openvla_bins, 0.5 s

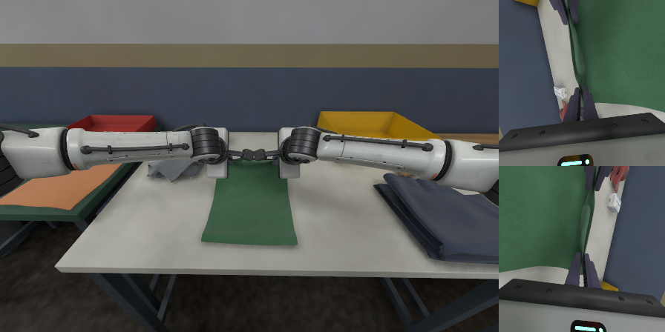R 93 -19 633, -7 9 99, 0 -100 9, 8. L -71 -19 634, 8 10 99, -1 100 -10, 7. Base. Head 0 36. Camera 448, 0 -81 -58

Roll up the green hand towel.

129 139 176 142 128 128 16 129 138 176 142 128 127 10 128 128 128 128 128
